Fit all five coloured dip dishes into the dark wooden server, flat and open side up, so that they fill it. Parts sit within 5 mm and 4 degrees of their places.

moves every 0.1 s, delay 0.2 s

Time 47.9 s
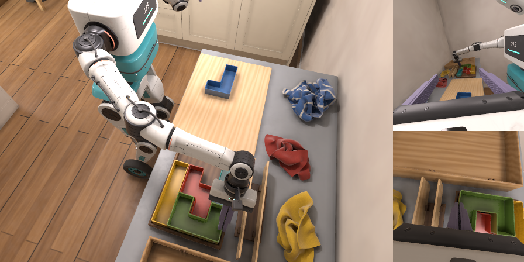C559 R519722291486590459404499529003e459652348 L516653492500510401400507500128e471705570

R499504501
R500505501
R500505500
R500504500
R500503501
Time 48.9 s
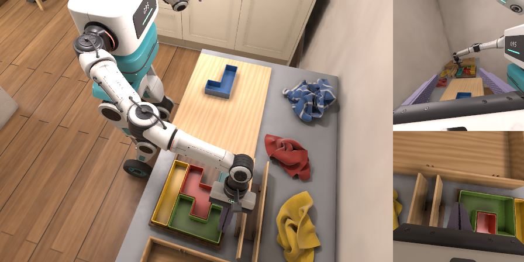C559 R519727291486590458404499529003e460655349 L516653492500510401400507500128e471705570

hold
hold
R500500500
hold
R500498501
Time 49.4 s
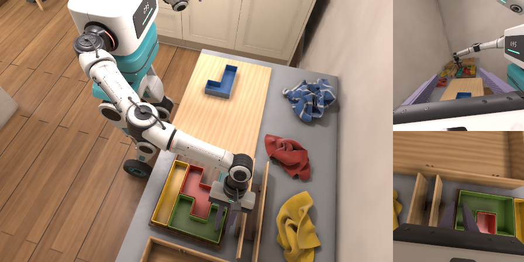C559 R519727291486590458404499529024e460655348 L516653492500510401400507500128e471705570

R501489503
R503479507
R508475521501500498500
R513475536502499496500
R516480546503499496500
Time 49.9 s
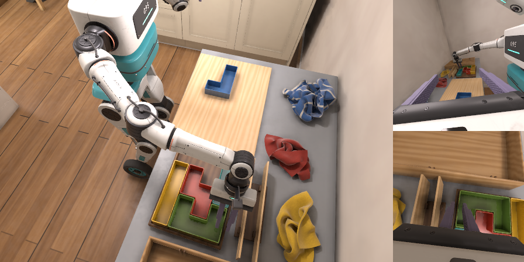C559 R519723293486590458404499529024e459653348 L516653492500510401400507500128e471705570

R517486551504499496500
R518490554504499495500
R517492554504499496500
R515493555505500496500e507495505
R515495556505500496500e508495506
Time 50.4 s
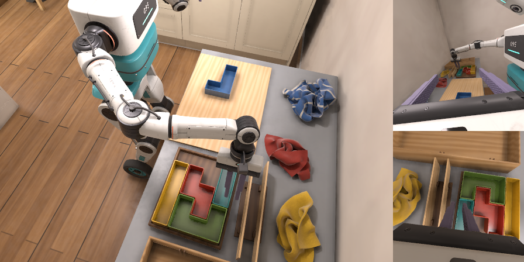C559 R528713317495593463404506527024e456648345 L516653492500510401400507500128e471705570

R513495555505499497500e509498507
R512496556506499497500e512497509
R511496556506499497500e514499510
R510496556505499498500e514499512
R508497557505500498500e515500513
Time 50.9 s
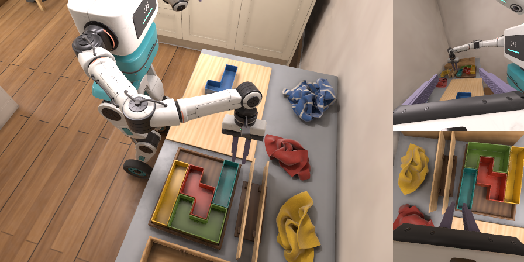C559 R535710348502596471404510527024e461646349 L516653492500510401400507500128e471705570

R508498557506500498500
R507498557506499499500
R505499557506499500500
R504499557506500500500
R503500557505500500500
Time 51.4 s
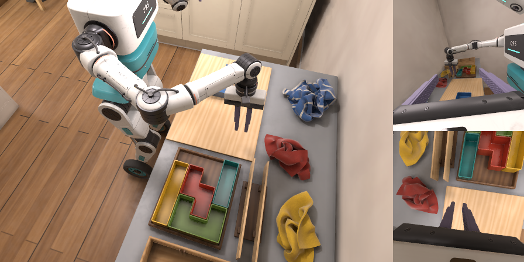C559 R539708379506598480404511526024e469646357 L516653492500510401400507500128e470705570

R502500557505500500500
R500501557506500501500
R499502557506500501500
R498503556505499501500
R497504556505499502500
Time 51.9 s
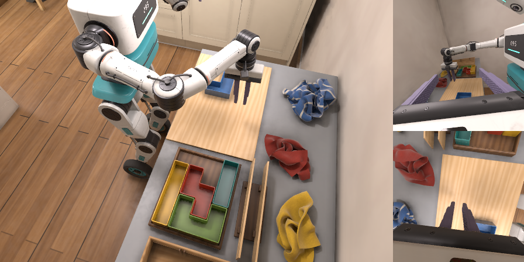C559 R540708410505599490404508527024e479647370 L516653492500510401400507500128e470705570

R496506554505500502500
R496508548504500502500
R496510538503500502500
R498511524
R499510513501500500500
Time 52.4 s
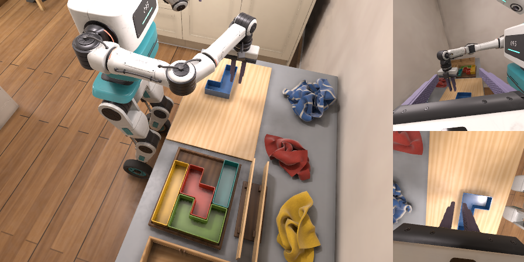C559 R538711440501600498404502527024e486650386 L516653492500510401400507500128e470705570

R499506505501500500500
hold
hold
hold
hold
